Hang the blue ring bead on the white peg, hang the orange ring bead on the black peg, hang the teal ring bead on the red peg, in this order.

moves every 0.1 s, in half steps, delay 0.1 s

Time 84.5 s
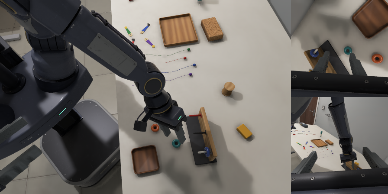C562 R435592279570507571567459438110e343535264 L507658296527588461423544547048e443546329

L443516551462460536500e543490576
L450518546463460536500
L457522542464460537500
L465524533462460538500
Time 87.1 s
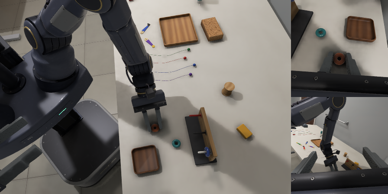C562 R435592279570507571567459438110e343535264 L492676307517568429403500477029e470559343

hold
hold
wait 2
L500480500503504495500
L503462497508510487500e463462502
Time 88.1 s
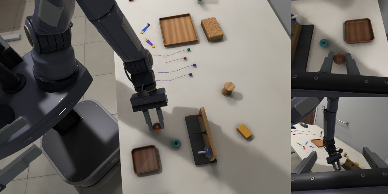C562 R435592280570507571567459438110e343535264 L494668306519574435402518491029e461550343

L530474475534536457500
L532480475534536457500
L533486474534536457500
L536488475534536457500
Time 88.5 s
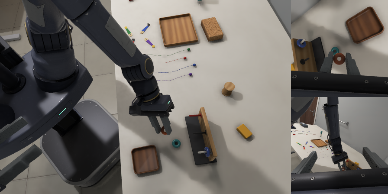C562 R435592279570507571567459438110e343535264 L501662300529581450417548528029e450545339

L537494477534536457500
L537498479533536455500
L535502484533536455500
L532502489532534458500
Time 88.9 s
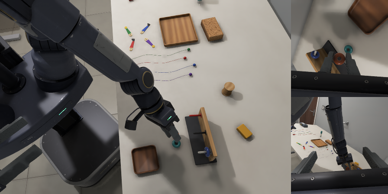C562 R435592279570507571567459438110e343535264 L509662295543581460445559560029e442547326

L526502495528530463500
L519502500522524471500
L509500501513514483500
hold
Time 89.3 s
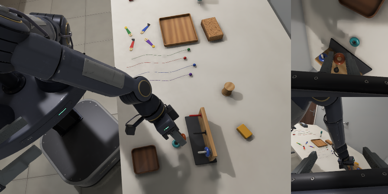C562 R435592279570507571567459438110e343535265 L514662294554576465473555579029e432558309

L499500503
hold
L501498504
L508492510
L516486516
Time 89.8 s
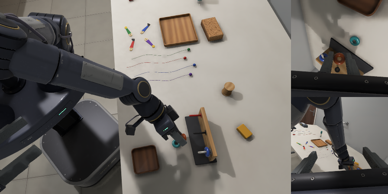C562 R435592279570507571567459438110e343535265 L514662294555576465474555579029e430559307

L525488517
L526494514
L525498511
L519500506
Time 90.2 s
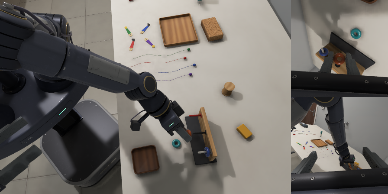C562 R435592279570507571567459438110e343535265 L519660297555576465474555579029e434558310

L516504505
L518504502
L520504504
L523506505
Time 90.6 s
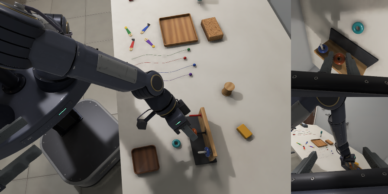C562 R435592279570507571567459438110e343535265 L523661297555576465474555579029e438559310

L525506506
L525506506
L516502503
hold
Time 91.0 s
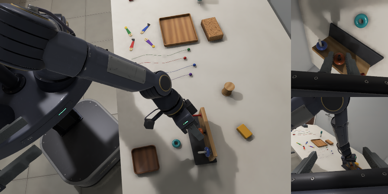C562 R435592279570507571567459438110e343535265 L528663298555576465474555579029e443561311

hold
hold
L499498503500500500519
hold
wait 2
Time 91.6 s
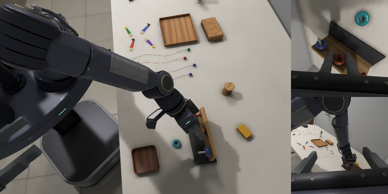C562 R435592279570507571567459438110e343535265 L529663298555576465474555579029e444561311

hold
hold
hold
hold
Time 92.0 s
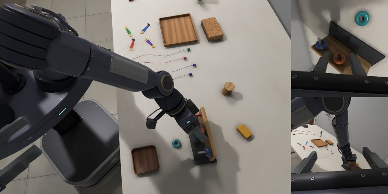C562 R435592279570507571567459438110e343535265 L529663298555576465474555579048e444561311

hold
L476484504
L458470506496498501500
L453468505483484512500
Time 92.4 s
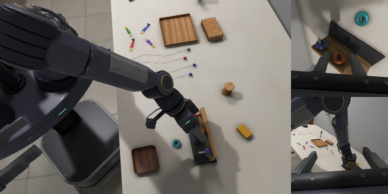C562 R435593279570507571567459438110e343535265 L527662298555576465474555579048e442560311

L463480504471468527500
L471488501463460534500
L472492499461458534500
L472498497461456534500
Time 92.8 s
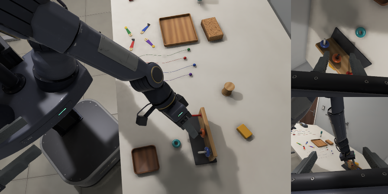C562 R435592279570507571567459438110e343535264 L519657299550577461452562562048e442550322

L472502497459456535500
L474506498459458535500
L476508498459458535500
L479512494461458534500
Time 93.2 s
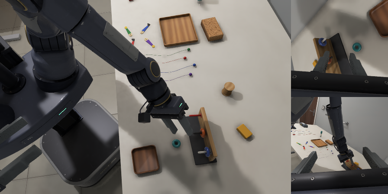C562 R435592279570507571567459438110e343535264 L514658298544577454423559524048e447546332

L479516494461458534500
L484520495461458534500
L486522496459458535500
L491522497459458535500
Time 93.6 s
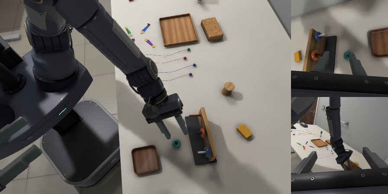C562 R435592279570507571567459438110e343535264 L510661297541573445409539484048e453547336

L494522496461458534500
L499520496467466528500
L501516497475474521500
L500508500485484513500
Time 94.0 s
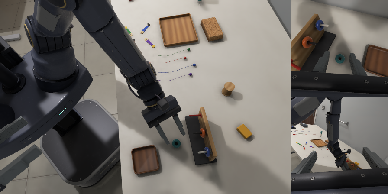C562 R435592279570507571567459438110e343535265 L509666296541567438413508452048e461552337

hold
hold
hold
L504514494
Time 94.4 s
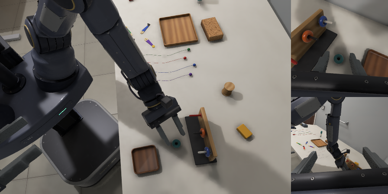C562 R435592279570507571567459438110e343535265 L509667296541565437416500445048e463554338

L508530487
L506534487e516534465
L503528495e511528471
L500520500
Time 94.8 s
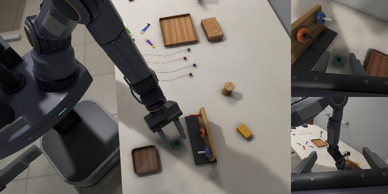C562 R435592279570507571567459438110e343535264 L511672294541566437416500445048e465558333

L498518501
L498508501
hold
hold
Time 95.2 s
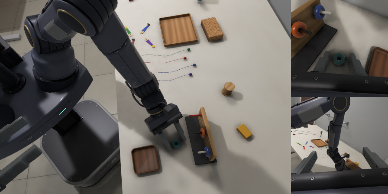C562 R435592279570507571567459438110e343535264 L511676293541566437416500445048e466561330

L498498501500500500460
L498500501500500500460
L498500501500500500460
L498498501500500500460
L498498501500500500471
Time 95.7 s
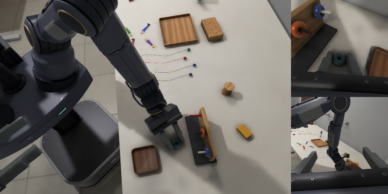C562 R435592279570507571567459438110e343535264 L511676293541566437416500445035e466562330

hold
hold
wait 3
L499478503504506494500
L497460505510512486500
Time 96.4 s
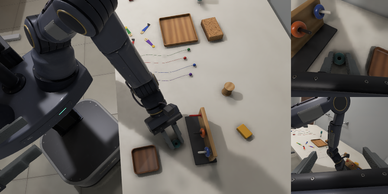C562 R435592279570507571567459438110e343535264 L511676293541566437416500445029e466561330

L495452510521524474500
L494456513530534464500
L495460516535538461500
L494466521537538460500
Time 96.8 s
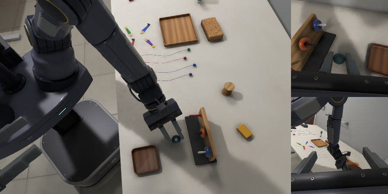C562 R435592280570507571567459438110e343535264 L510667295542567439410521461029e459554331

L494474525537540458500
L494480527537540458500
L498484526535540461500
L500488525535538461500
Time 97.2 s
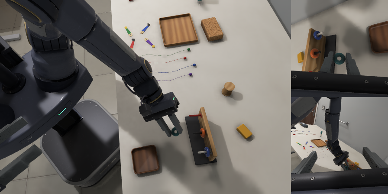C562 R435592279570507571567459438110e343535264 L509662300546569445416553497029e449550327

L503492527537540458500
L503496527537540458500
L508500523537540458500
L511504520535538459500
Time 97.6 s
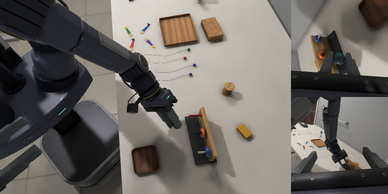C562 R435592279570507571567459438110e343535264 L510660305551569449439571535029e442553319

L511504513530534464500
L510504509525526473500
L506502504514514485500
hold
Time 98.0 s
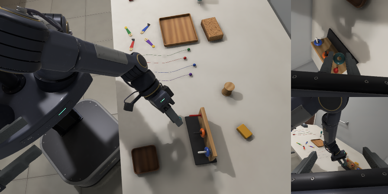C562 R435592279570507571567459438110e343535264 L512661308556567451469572562029e439561308

hold
hold
L508494510
L517488520
L524490521
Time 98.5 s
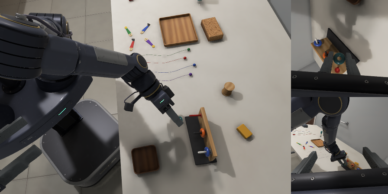C562 R435592279570507571567459438110e343535264 L513661308557566451472572564029e439562307

L525496517
L523500511
L521502506
L518504504
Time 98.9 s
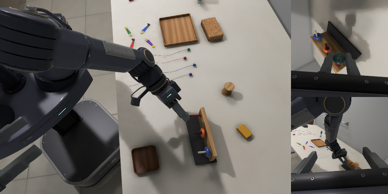C562 R435592279570507571567459438110e343535264 L518660312557566451472572564029e444562310

L518504504
L518504504e513516496
L523506505e518516496
L525506504
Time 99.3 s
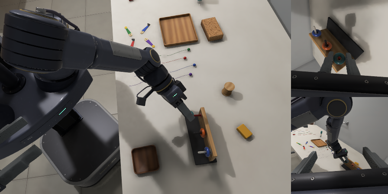C562 R435592279570507571567459438110e343535264 L522661312557566451472572564029e447564310

L525504504
L514504504
L505500503
hold
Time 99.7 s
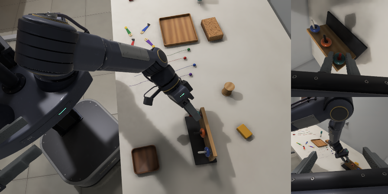C562 R435592279570507571567459438110e343535264 L527662313557566451472572564029e451566310

hold
L498498501500500500519
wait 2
L499500503
hold
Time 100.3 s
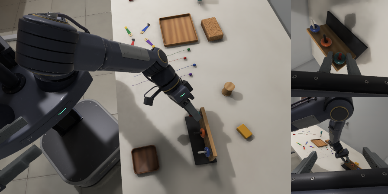C562 R435592279570507571567459438110e343535264 L527662313557566451472571564038e451566311

hold
L494496502
L477484506
L453470510
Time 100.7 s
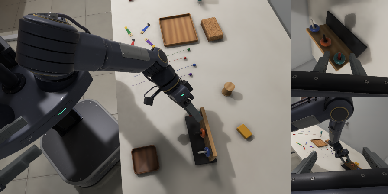C562 R435592279570507571567459438110e343535264 L527662313557566451471571564048e451566311

L427458514
L414454514
L418460508
L432470504
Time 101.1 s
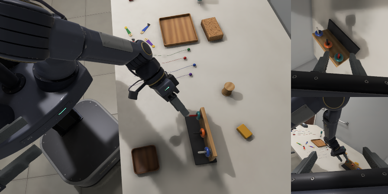C562 R435592279570507571567459438110e343535264 L514655315557566451472572564048e440557313

L460484501
hold
hold
hold
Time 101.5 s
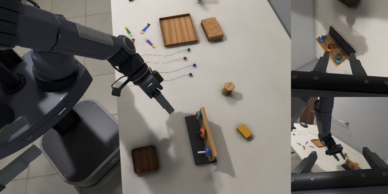C562 R435592279570507571567458438110e343535264 L505651316557566451472571564048e432551315

hold
hold
hold
hold
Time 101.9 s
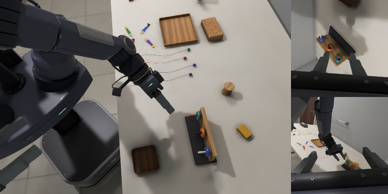C562 R435592279570507571567459438110e343535264 L505651316557566451472571564048e432552315

hold
hold
hold
hold
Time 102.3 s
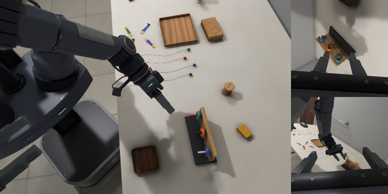C562 R435592279570507571567459438110e343535264 L505651316557566451472571564048e432552315

done
